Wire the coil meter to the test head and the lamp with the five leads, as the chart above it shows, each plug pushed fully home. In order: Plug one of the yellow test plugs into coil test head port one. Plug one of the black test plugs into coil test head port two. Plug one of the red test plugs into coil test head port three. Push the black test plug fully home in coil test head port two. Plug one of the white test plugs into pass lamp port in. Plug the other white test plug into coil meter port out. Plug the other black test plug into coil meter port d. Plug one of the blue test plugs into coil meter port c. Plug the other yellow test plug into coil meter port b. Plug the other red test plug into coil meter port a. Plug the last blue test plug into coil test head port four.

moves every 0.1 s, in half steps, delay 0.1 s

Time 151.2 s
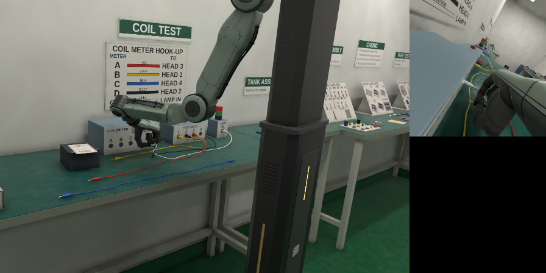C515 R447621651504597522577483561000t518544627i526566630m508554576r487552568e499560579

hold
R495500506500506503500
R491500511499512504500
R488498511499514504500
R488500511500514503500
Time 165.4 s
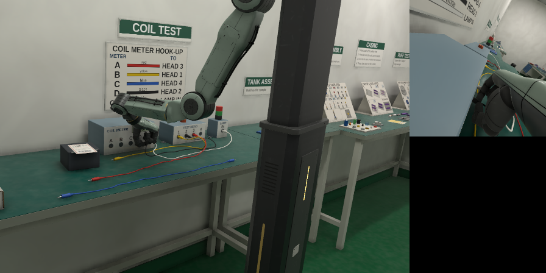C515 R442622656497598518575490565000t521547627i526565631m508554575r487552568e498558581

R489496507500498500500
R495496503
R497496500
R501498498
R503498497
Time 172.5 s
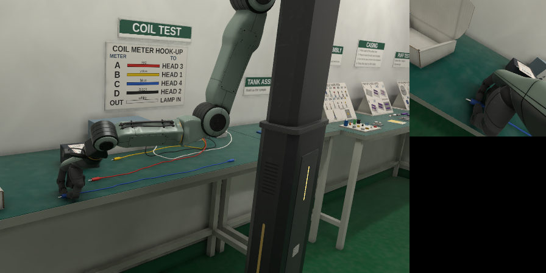C515 R403630526488599489434500575000t522543628i527566630m508552582r487549573e509563550

hold
Rm500501497r500501497
hold
R500498500
R500494500t503516492m500501499r500501499
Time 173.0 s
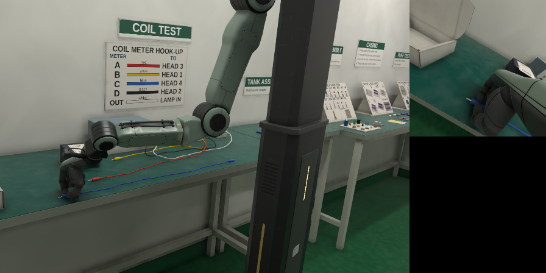C515 R403630526488599489434500575000t522543628i525566631m508553577r487550569e509563550

R500490500
R500488500
R500484500
R500478500
R500476500
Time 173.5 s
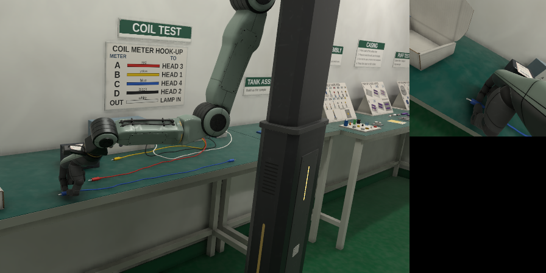C515 R403627526488599489434500575000t522543628i525566631m508554576r487551568e510564550

R500476500
R500476500
R500486500
hold
hold
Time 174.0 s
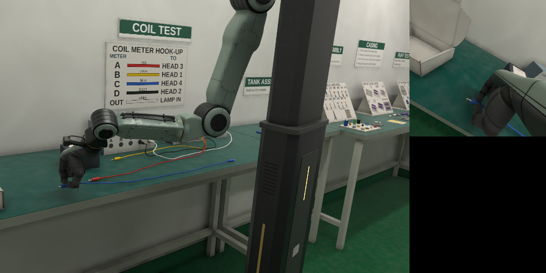C515 R403621526488599489434500575000t522543628i525566631m508554576r487551568e510564550

R506488515502506501500
R514478534503514503500
R522480556503524503500
R529488572503532503500
R534494579504534501500
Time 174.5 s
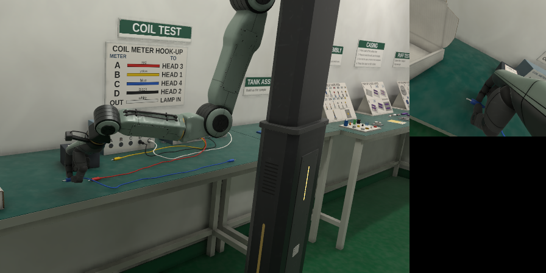C515 R405618533486599492442498582000t522543628i525566631m508554576r487551568e512564552

R534496582506534502500
R532496582506536502500
R533498583507536501500
R534498582507536501500
R533498583507536501500
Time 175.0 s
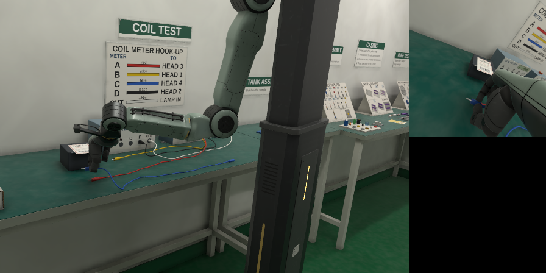C515 R414616556482598501472494596000t522543628i525566631m508554576r487551568e518566556

R533498583507536501500
R532498582507536501500
R532498582507536501500
R532496582508536499500
R532496582508536499500
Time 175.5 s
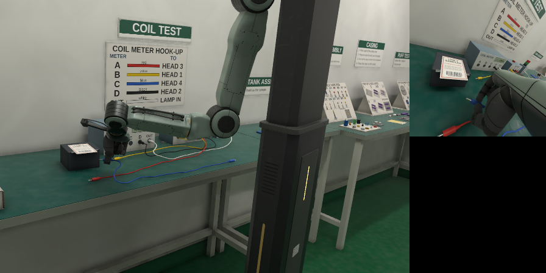C515 R423616579483598512506489599000t522543628i525566631m508554576r487551568e519566559

R532498582508536499500
R532498582507536498500
R532496582507536498500
R532496582507536498500
R532498582508536496500
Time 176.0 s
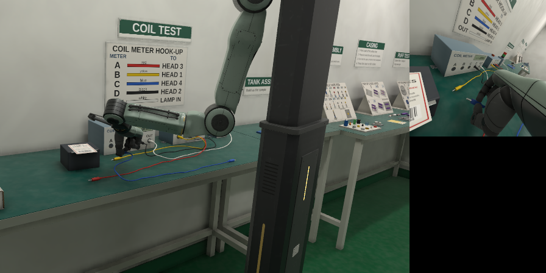C515 R432615602490597522538483591000t522543628i525566631m508554576r487551568e516566561

R530500584507536495500
R529500585505536497500
R526504583505534497500
R523508580507532495500
R516514569505526497500
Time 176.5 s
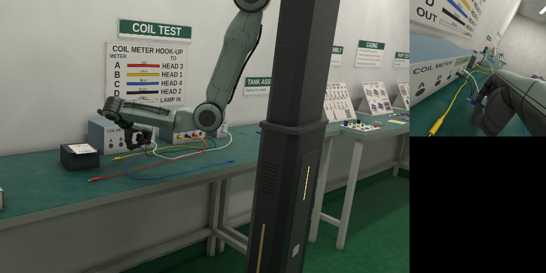C515 R441615625501596528566478572000t522543628i525566631m508554576r487551568e508564567

R509520553504520498500
R502522532
R496518517501504498500
R497514507
R495508503
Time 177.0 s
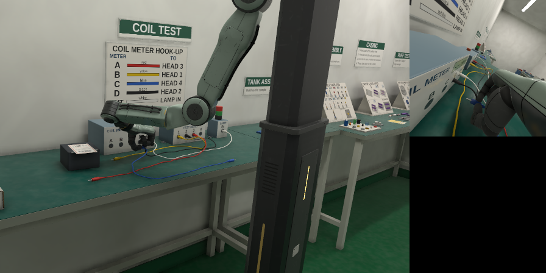C515 R443620638508595530575474560000t522543628i525566631m508554576r487551568e499561573

hold
Rt503517491i504483490
hold
hold
R485500519
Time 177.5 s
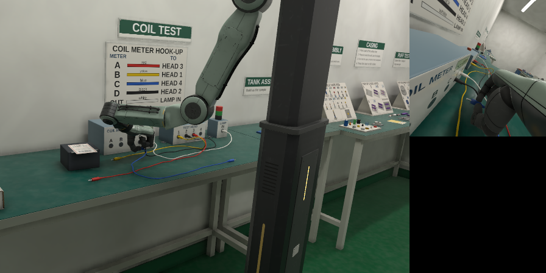C515 R443621638508595530576474560000t522543628i525566631m508554576r487551568e498560573

R468500536
R465498541
R470500535
R477498525
R487498516
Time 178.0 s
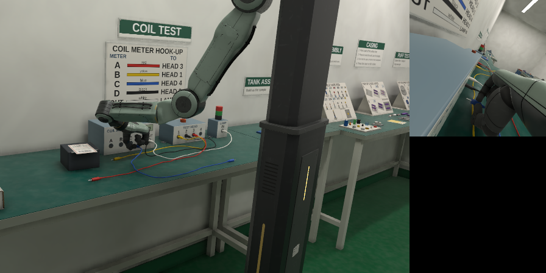C515 R436621646509595530575474560000t522543628i525566631m508554576r487551568e489555578

R492498509
R492500507
R492498507
R495500506
R493500505
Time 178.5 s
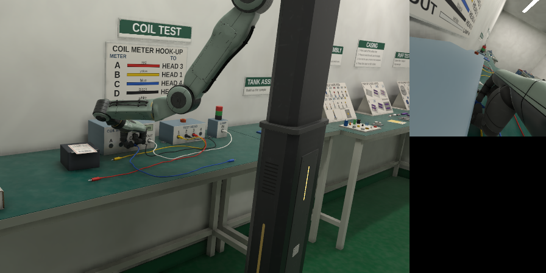C515 R433621649508595530576474560000t522543628i525566631m508554576r487551568e486553580

R492498507
R491498508
R491500508
R491500508
R489498507
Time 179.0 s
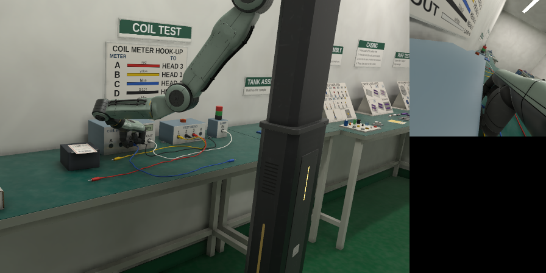C515 R432621650508595530576474560000t522543628i525566631m508554576r487551568e484552581

R489498507
R487498507
R485498509
R484498507
R485498509
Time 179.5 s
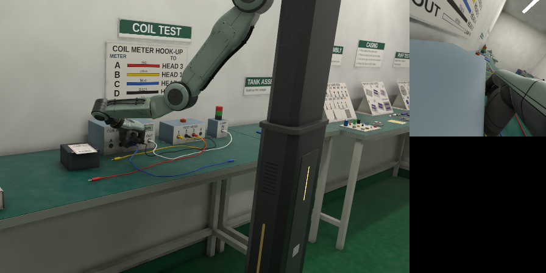C515 R432621651509595530576474560000t521544628i525566631m508554576r487551568e482551582

R487498510
R490498510
R491498511
R491500511
R490500510
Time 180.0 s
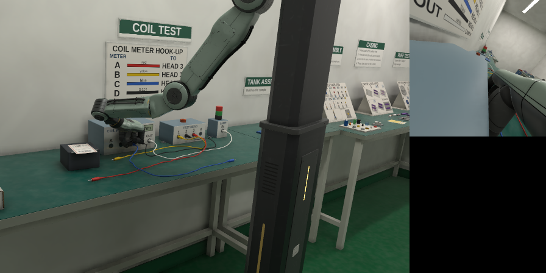C515 R431621652508595530576474560000t521544628i525566631m508554576r487551568e482550582

R487500510
R485500509
hold
hold
R492498504
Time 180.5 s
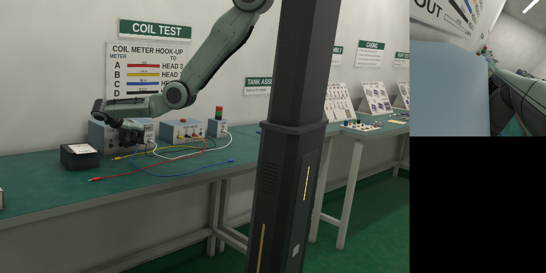C515 R431621652509595531576474560000t520544628i525567631m508554576r487551568e481550582

R497500500
R503500497
R505500497
R504500495
hold
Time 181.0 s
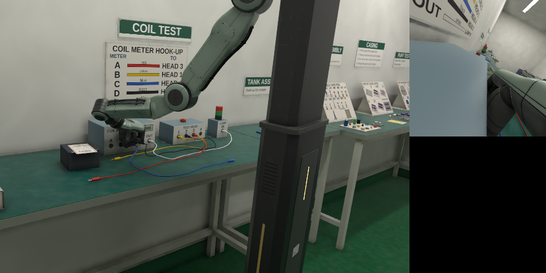C515 R431621651508595531576474560000t522543628i525566631m508554576r487551568e483552581

hold
R499500502
R496500505t502513493i503487492
Rt501505498i501495498
R499500502t501500500i500499500
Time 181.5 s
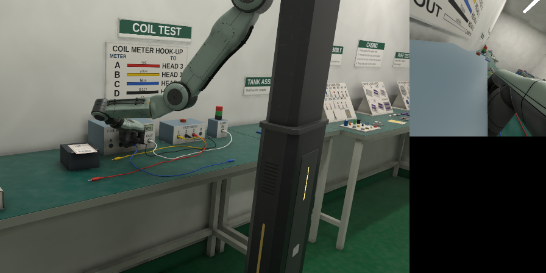C515 R431621651508595530576474560000t522543628i525566631m508554576r487551568e482551582

R500500500t501499500i500501500
R501498498t501499500
R503480490500498500500i500501499
R506460479499494502500t500499499
R504460475497482503500t500496500i499506500m500499503r500499503
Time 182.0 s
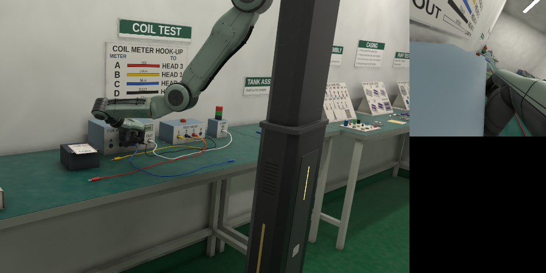C515 R431619651508595530575474561000t522541629i524568631m508554576r487551568e484552581

R504472475497472503500t500492500i499509500m500499508r500499506
R502486478496466502500t500492502i499509500m500498509r500499506
R498498483495464503500t500496500m500500507r500499506
R496502486495464503500m500500506r500499506
R497502485495464503500t500501499r500499505
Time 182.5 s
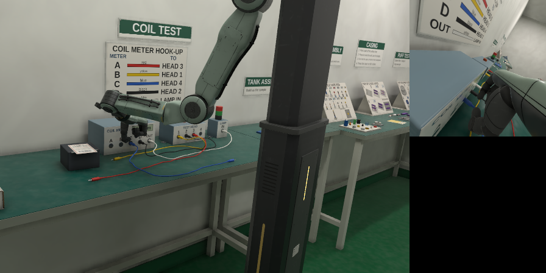C515 R431613644498596527558479579013t522533629i523578631m508552585r487550575e499560574

R498502486495464503500
R498502486495464503500i500500499
R497502485493464502500
R497502485494464501500
R496502486494464501500
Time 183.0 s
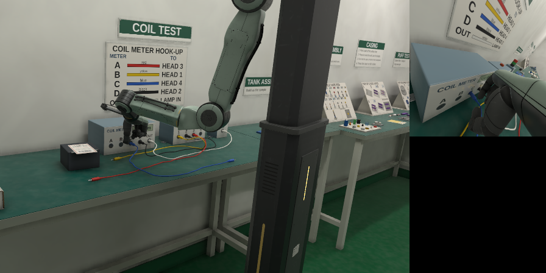C515 R430613640488597519528485595012t522534628i523579630m508552589r487549580e513565569

R496502486493464502500
R497502485493464502500
R497502485494464501500
R496500486494464501500
R496502486493466499500
